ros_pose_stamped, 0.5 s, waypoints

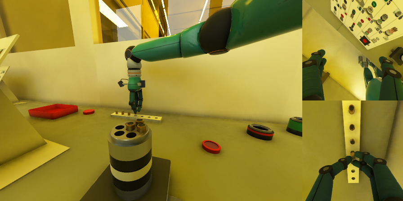R 633 -156 46, 0 -1 -100, 79 -61 0, 2, tips 0 -9 145, 12 13 148, -12 6 146. L 361 329 308, 24 0 -97, 0 -100 0, 126, tips 0 75 145, 12 -74 147, -12 -74 147. Base. Camera 191 -38 190, 89 -39 -22, -40 -91 0
right_pose: {position: {x: 0.6331, y: -0.1557, z: 0.0464}, orientation: {x: 0.898, y: 0.439, z: -0.003, w: 0.004}}
right_gripper: {position: 0.0017}
right_thumb: {thumb_x: 0.0000, thumb_y: -0.0095, thumb_z: 0.1453}
right_index: {index_x: 0.0115, index_y: 0.0125, index_z: 0.1476}
right_middle: {middle_x: -0.0115, middle_y: 0.0062, middle_z: 0.1458}
left_pose: {position: {x: 0.3614, y: 0.3287, z: 0.3075}, orientation: {x: -0.993, y: 0.002, z: -0.119, w: 0.001}}
left_gripper: {position: 0.1261}
left_thumb: {thumb_x: 0.0000, thumb_y: 0.0751, thumb_z: 0.1454}
left_index: {index_x: 0.0115, index_y: -0.0741, index_z: 0.1465}
left_middle: {middle_x: -0.0115, middle_y: -0.0741, middle_z: 0.1465}
base: {forward: 0.0000, left: 0.0000, turn_left: 0.000}

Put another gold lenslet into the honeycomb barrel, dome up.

right_pose: {position: {x: 0.5756, y: -0.1380, z: 0.1011}, orientation: {x: 0.767, y: 0.642, z: -0.005, w: 0.000}}
right_gripper: {position: 0.0000}
right_thumb: {thumb_x: 0.0000, thumb_y: -0.0049, thumb_z: 0.1438}
right_index: {index_x: 0.0115, index_y: 0.0066, index_z: 0.1457}
right_middle: {middle_x: -0.0115, middle_y: 0.0063, middle_z: 0.1457}
left_pose: {position: {x: 0.3615, y: 0.3286, z: 0.3078}, orientation: {x: -0.993, y: 0.002, z: -0.119, w: 0.001}}
base: {forward: 0.0000, left: 0.0002, turn_left: 0.000}
